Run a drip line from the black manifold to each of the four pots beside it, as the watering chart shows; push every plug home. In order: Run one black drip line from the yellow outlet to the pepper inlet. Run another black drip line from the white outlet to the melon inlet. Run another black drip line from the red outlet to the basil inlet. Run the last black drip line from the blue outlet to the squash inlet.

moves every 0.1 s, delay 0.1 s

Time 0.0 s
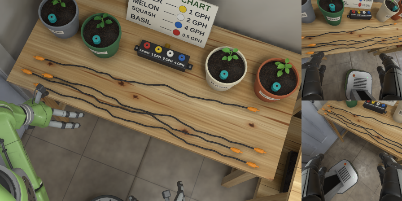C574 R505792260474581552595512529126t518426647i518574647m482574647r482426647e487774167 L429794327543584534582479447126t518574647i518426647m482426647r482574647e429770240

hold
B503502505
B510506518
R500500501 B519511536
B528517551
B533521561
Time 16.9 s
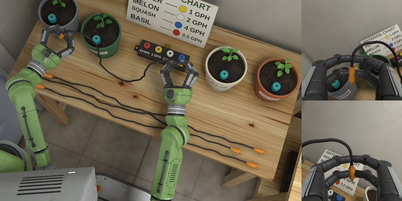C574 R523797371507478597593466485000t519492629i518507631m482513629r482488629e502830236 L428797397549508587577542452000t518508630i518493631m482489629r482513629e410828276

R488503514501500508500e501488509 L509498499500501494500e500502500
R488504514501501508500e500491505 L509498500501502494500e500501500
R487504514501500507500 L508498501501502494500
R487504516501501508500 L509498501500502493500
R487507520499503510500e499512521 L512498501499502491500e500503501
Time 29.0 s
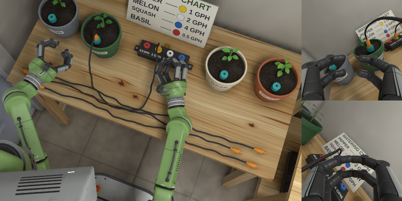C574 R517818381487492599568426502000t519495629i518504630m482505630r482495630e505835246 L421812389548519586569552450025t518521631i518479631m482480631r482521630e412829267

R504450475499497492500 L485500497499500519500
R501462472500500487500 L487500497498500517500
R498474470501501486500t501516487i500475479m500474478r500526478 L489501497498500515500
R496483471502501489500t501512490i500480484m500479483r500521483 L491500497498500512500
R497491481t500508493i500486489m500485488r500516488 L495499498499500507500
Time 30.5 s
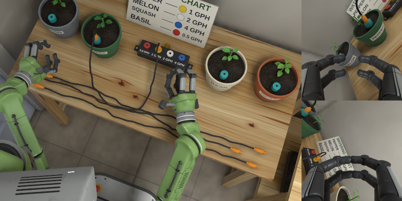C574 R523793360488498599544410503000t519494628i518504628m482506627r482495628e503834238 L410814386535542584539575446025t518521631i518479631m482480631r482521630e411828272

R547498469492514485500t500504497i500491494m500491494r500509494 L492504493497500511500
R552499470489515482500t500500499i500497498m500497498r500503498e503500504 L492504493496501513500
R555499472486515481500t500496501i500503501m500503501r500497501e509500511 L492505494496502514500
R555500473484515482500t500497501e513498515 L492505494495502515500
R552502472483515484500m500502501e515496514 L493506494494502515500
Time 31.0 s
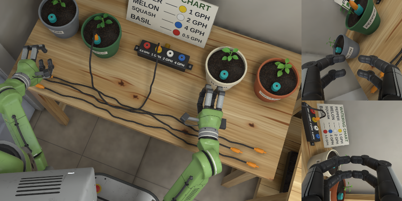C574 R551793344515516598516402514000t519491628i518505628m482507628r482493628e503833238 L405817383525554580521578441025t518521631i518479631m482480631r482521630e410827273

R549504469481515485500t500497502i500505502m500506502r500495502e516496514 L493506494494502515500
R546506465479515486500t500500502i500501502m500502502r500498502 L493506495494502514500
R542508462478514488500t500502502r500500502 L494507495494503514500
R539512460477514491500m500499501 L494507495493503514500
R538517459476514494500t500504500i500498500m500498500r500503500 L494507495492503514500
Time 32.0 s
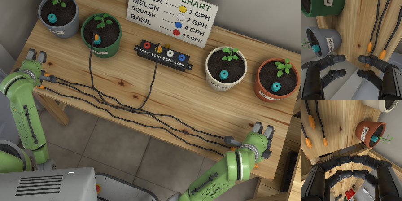C574 R594812308554572544514442580000t519493631i518507631m482508631r482494631e520827250 L398827378499579561476559423025t518521631i518479631m482480631r482521630e409825279

R514546492490502509500r500503498 L497511498492501505500
R508545495496501505500t500502499 L498513498494501503500
R503537496i500497498m500497499 L498514498497500501500
R500524498 L498511499
R499510499t500502499 L499505499
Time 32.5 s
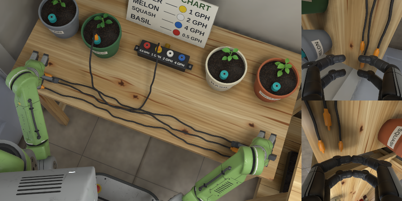C574 R599834304545583532522455587000t519493630i518506630m482508630r482494630e521828250 L397834377494585552471549418025t518521631i518479631m482480631r482521630e409824282

R499502500i500497499m500498499 L499501499
hold
Ri500498499
hold
hold
R499499500t500501499 L500500500
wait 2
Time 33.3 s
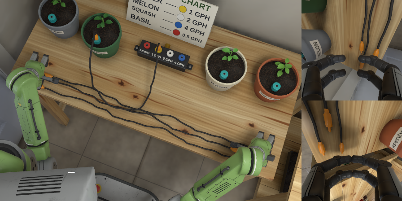C574 R599836305546583532522455586000t519493630i518506630m482507630r482494630e520829249 L397835378494585552471549418025t518521631i518479631m482480631r482521630e409825281

L499499500
hold
R499500500 L500500499499500500500
R498503500498500502500t500498500i500502500m500502500r500498500 L504505500494500499500
R498506501496501505500t500491502i500509501m500508501r500491501 L508509501489500498500
R498507501495501507500t500487501i500514501m500512501r500486501 L509512501484500498500
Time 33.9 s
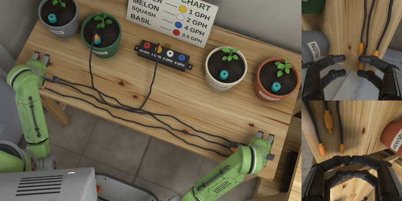C574 R599837305544585530523457587000t519492630i518507630m482509630r482493630e520828249 L398837378495588547472544415025t518521631i518479631m482480631r482521630e409824283

R497508501495500508500m500511501r500488501 L509512502480500498500
R498507501495500508500i500507500e513496510 L508513502478500497500
R498506501494500509500 L507514502478500497500
R498507501493500510500 L506517501480500498500
R498508501493500511500 L505519500484500498500
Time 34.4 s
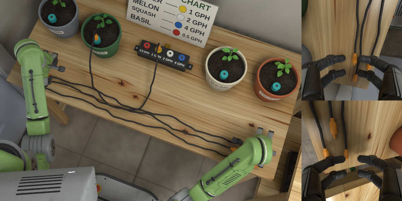C574 R597841306530593520530470591025t519479631i518520631m482520631r482480631e526826254 L403845378498599511473511404025t518521631i518479631m482480630r482520631e409814299

R498508501493500511500e509494507 L503520499491500498500e500492509
R499508501492500511500 L501520499
R499508501492500511500 L500516498
R499508500493500510500 L500511500
R499509500494500509500 L501506503501503500500
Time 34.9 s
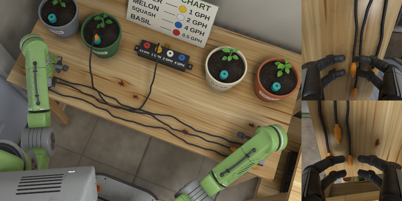C574 R596847306511599507534490594025t519479631i518520631m482521631r482480631e534819260 L405855378500600500473500404025t518521631i518479631m482480630r482520631e409811304

R499510501495501508500 L501503506501505500500
R498512501497501506500 L502502507500506500500
R498514500 L502502507500506500500
R499513499 L502501507501505500500
R499511499 L501501506501505500500
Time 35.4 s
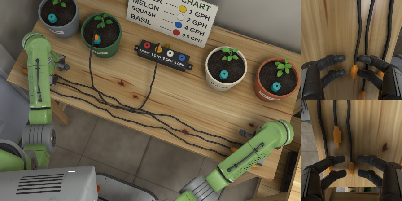C574 R595854307500600500535500594025t519479631i518520631m482521631r482480631e537817263 L406857382500600500464500407025t518521631i518479631m482480630r482521630e409812307

R499509499 L501501506500506500500
R499508499 L501502505500506500500
R499506499 L501502504
R500503499 L500502501
R499502499499500500500 L500502499
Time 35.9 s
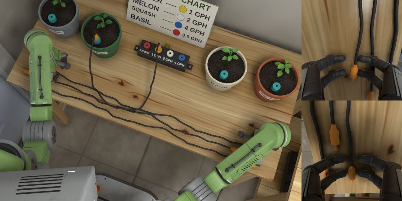C574 R595858307500600500535500594025t519480631i518520631m482521631r482480631e537819262 L406858385500600500457500410025t518521631i518479631m482480630r482521630e409812309

hold
hold
Rt500504500i500497500m500497500r500503500 Lt500498500i500503500m500503500r500498500
Rt500506500i500495500m500495500r500505500 Lt500496500i500505500m500505500r500495500
Rr500505500
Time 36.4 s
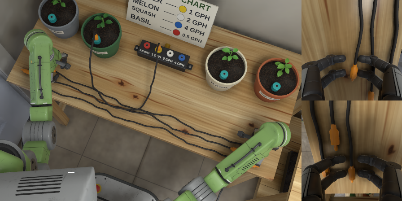C574 R595858307500600500535500594021t519482630i518519630m482519630r482481631e537819263 L406858385500600500457500410023t518520630i518481630m482481630r482520630e409813309

R499502499t500503500i500495500m500495500r500505500 Lt500496500i500505500m500505500r500495500
Rt500502500i500496500m500495500r500505500 Li500505500m500505500r500496500
Rt500502500i500496500r500505500 L499501499t500497500r500496500
Rt500503500i500496500m500501500r500499500 Lt500497500i500504500m500499500r500501500
Rt500503500i500496500r500499500 Lt500497500i500504500m500499500
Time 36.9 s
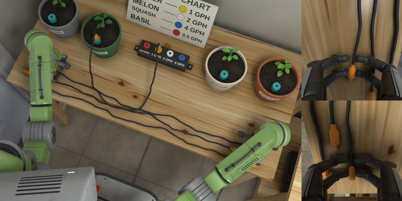C574 R595858307500600500535500594009t519487630i518512630m482514630r482487631e537819263 L407858385500600500457500410010t518514630i518488630m482486630r482514630e409813309

Rt500503500i500496500 Lt500496500i500505500
Rt500503501i500496501
Rt500503501i500496501 Lt500496501i500504501
Rt500504500i500495500 Li500505500
Rt500500499i500499499r500501500 Lt500496500
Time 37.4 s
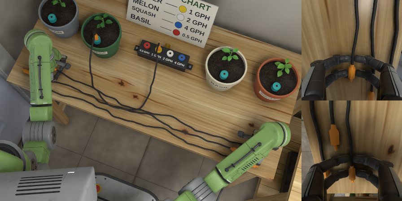C574 R595858307500600500535500594004t519490631i518509631m482516630r482485631e537819263 L406858385500600500457501410003t518511631i518491631m482485630r482516630e409813309

R499503499500500500500t500507494i500487492m500488494r500512493 Lt500497497i500506496m500505497r500495498
Rt500515489i500477483m500477486r500523485 Lt500489492i500518488m500517490r500483491
Rt500519485i500472476m500472478r500528478 Lt500482486i500527478m500526482r500474482
Rt500519486i500473478m500473480r500527480 Lt500481485i500529476m500527480r500473480
Rm500474481
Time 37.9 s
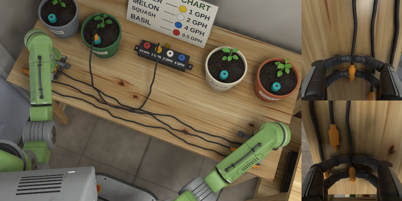C574 R595858307500600500535500594000t519491629i518508628m482512628r482489628e537819263 L407858385500600500457500410000t518509630i518493630m482489628r482513629e409813310

Rt499518488m500474482 Lt500481486m500526481
hold
hold
Lr500473481
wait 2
R500499499
R500494499 L500495499
R500488499501500499500 L500488499502501500500
R498481499503500496500 L500480499505501500500
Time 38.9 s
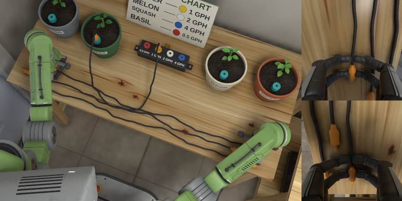C574 R595858307500600500535500594000t518492629i518507628m482512628r482489628e537818263 L406858385500600500457500410000t518509630i518493629m482489628r482513629e409812309

R498476498505500493500e490497493 L499476498509500500500e500499496
R498477498507500491500e488499492 L499478498511500501500
R499482498507500491500e490504491 L499483498511500501500
R499491499e495504495 L500491498506500500500
R500497500i500473479e500501499
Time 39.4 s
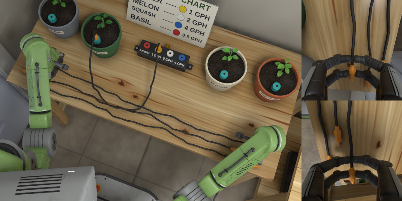C574 R595847306513599509534487593000t518492628i518507628m482512628r482489628e532819259 L406847385499599516456514411000t518509630i518493630m482489628r482513629e409814303

Re501499500
R500500500500500500500
hold
hold
hold
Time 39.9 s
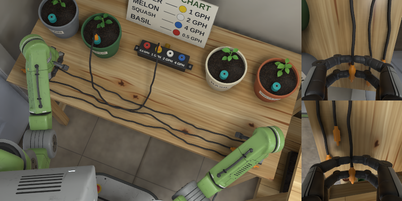C574 R595847307514599510534486593000t518492628i518507628m482512628r482489628e531819259 L407847385499599517456515411000t518509630i518493630m482489628r482513629e409814303

hold
hold
R497481500501500499500 L499486500503499499500
R494462501504500498500 L499474499505497497500
R491453502512501495500 L498472498509494494500
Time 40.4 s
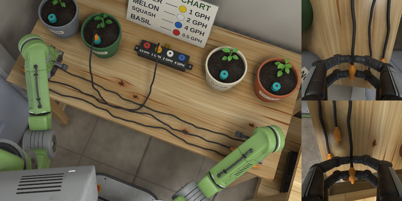C574 R595841307515598511534484593000t518492628i518507628m482512628r482489628e531818259 L407842385500598520457518411000t518509630i518493630m482489628r482513629e409814302

R488454502520503492500 L498477499513492490500
R486461503525503492500e478504477 L499480499515490488500e497505491
R485468505527502493500 L499481499515489487500e497509479
R482469509528501495500 L498481500515489486500
R478467512528500498500 L498479501514490485500
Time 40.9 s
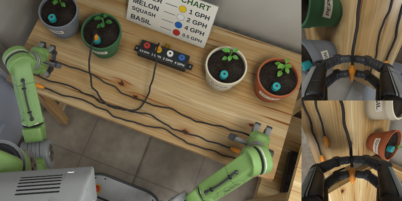C574 R588820311528583548533445577000t518492628i518508629m482512628r482489628e523818250 L406831385513589544479546414000t518509629i518493630m482489628r482513629e408815294

R473467517528498502500 L499478503513490484500
R469472520528496505500 L499479503512490484500
R467476522528496507500 L499479503512490484500
R466480524527495510500 L499480504512491483500
R466485525525495513500 L499480505512491482500
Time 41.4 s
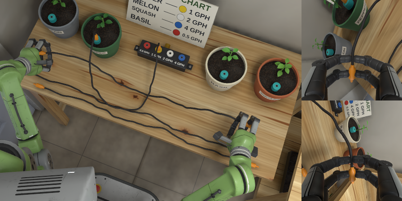C574 R572803322521550584535416542000t518492628i518508629m482512628r482489628e512824242 L406818388526570567512566426000t518509629i518493630m482489628r482513629e407818286

R466489526524495515500r500526481 L499481506511492482500
R466491528523494516500 L499481507511492482500
R467493529522494517500 L499482508510493481500
R468495530520494519500 L499482510510494480500
R467497532519494521500 L500483512509494480500
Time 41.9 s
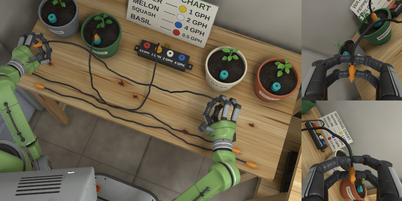C574 R554797338503515599557419510000t518492628i518508629m482512628r482489628e501828236 L406808393536544582546569443000t518509629i518493630m482489628r482513629e407821281

R466499535518494522500 L500484514509495479500
R466500537517495523500 L499485515508496479500
R466502541514496525500 L499487517507496479500
R465505545512496526500 L500489519506497478500
R464509550509497526500 L501490522505497478500
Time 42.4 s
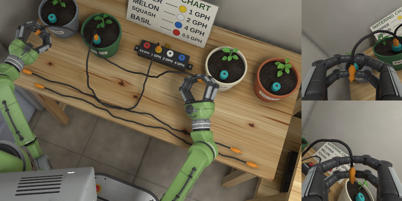C574 R536795359495484599586449496000t517492628i518508629m482512628r482489628e501830234 L406799402540517590574551457000t518509629i518493630m482489628r482513629e407823282

R466513552504499526500 L501493523504498478500
R473516546499502522500 L501496520503499481500
R480517537495503518500t501517488 L501497517501499484500
R484517532493504516500 L501498515500499485500
R488519528492504512500 L502499514499499487500
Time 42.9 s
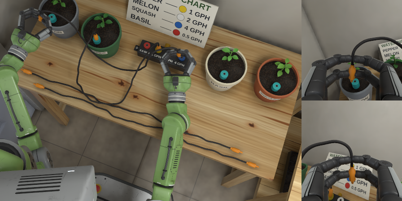C574 R522803384505482598599488493000t518492629i518508629m482512628r482489628e505828246 L407796414541499591589523461000t518509629i518493630m482489628r482513629e405823288

R491523525491503509500t501518487i500472478r500527481 L503503514497499488500
R493526525490502507500i500472477 L503504514496499488500
R495532523491502506500m500473482 L503509515496499490500
R498541519 L503517517497500494500
R499545514497500501500 L502522514497500497500
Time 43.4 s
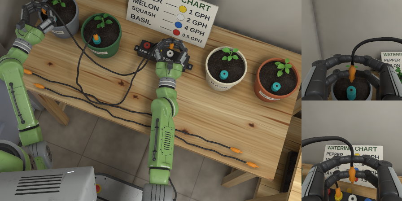C574 R519817398512497599599501488000t519493628i518508629m482512628r482489628e505808258 L408800423539496592592502461000t518509629i518493630m482489628r482513629e404823293

R499538508498500500500m500473481r500527480 L502521507
R500524502 L501514501
R500511498
hold
L501499498500500500500
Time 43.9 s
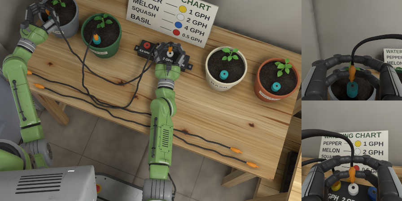C574 R518831401512499599599501488000t519493628i518508629m482512628r482489629e505819263 L408807426539497592592499461000t518509629i518493630m482489628r482513629e404824295

hold
hold
Ri500473478
R501499499 L501498499
hold
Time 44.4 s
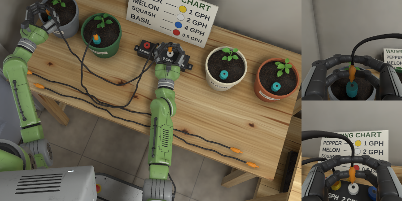C574 R518831401512499599599501488000t519494628i518506629m482512628r482489629e505819263 L408808426539497592592499461000t518509629i518493630m482489628r482513629e404824295

hold
R501499499
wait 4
R500500498 L501500499
R500505499 L502504499
R501509499 L502509499
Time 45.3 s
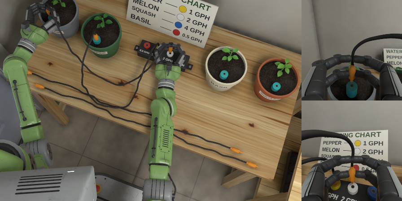C574 R519832401512499599599501488000t519494628i518506629m482512628r482489629e505820263 L409809426539497592592499461000t518509629i518493630m482489628r482513629e404824295

R501509499 L502510500
R500509499 L501508499
R500509498 L500508498
R500511498 L500511498499500500500
R500515498 L501516499
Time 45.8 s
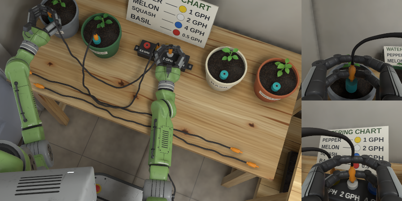C574 R519836401512498599599501488000t519494628i518506629m482512628r482489629e505824263 L409812426539497592592499461000t518509629i518493630m482489628r482513629e404825295

R500516499 L501520499
R500518498 L501522499
R499520498 L500522500
R499517499498500499500 L501521499
R499515499 L501519500
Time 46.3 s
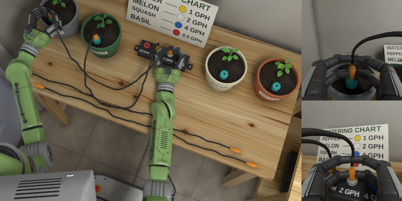C574 R519838401512497599599501488000t519494628i518505629m482512628r482488629e505827264 L409815426539495592592500461000t518509629i518493630m482489628r482513629e404825295

R500509499e500506495 L501511501e501502497
R500503500e500503496 L501502501
R500499500e500498497 L501498501
R500497499e500495499 L501496500e500502500
R500499499e500498500 L501498499e500505501
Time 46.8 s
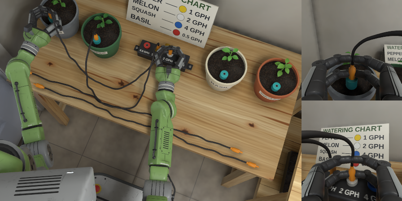C574 R519838401512499599599500488000t519494628i518505629m482512628r482488629e505827263 L409814426539498592592499461000t518509629i518493630m482489628r482513629e404824295

R500501499e500501501 L501500499e500501501
Re500502500 L501501499
R500502499
hold
hold
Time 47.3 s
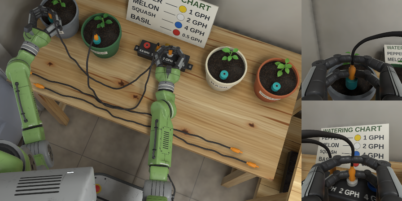C574 R519838401512499599599500488000t519494628i518505629m482512628r482488629e505827263 L409814426539498592592499461000t518509629i518493630m482489628r482513629e404826295

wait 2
Rt499516489
Rt499511493i500480485m500479487r500522486 Lt500487491i500522483m500520487r500479487
R500501499t500499499i500496496m500492496r500508496 Lt500500497i500504494m500505497r500493496
R500500498t500490502i500510501m500503501r500496501 L501500499t500510501i500489500m500493502r500506501
R500500495t500489503i500513502m500505502r500494502 L500499495t500512502i500486501m500490503r500508502
R499500491t500489503i500513501m500505502r500494501 L498499491t500511503i500486501m500490503r500508502
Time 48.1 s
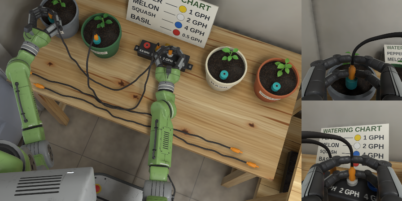C574 R519838401512499599599500488001t519491628i518508629m482514629r482487630e505827263 L409814426539498592592499461005t518512628i518491629m482487628r482514629e405825295

R499499486t500496501i500511501m500504501 L494498483t500504501i500493501m500494501
R499499483i500509500r500499500 L492498477i500499500m500499500r500501500
R500499487t500501500m500501500 L495498483
Rt500501500i500499500m500499500 Lt500499500
Ri500496500 L500499500
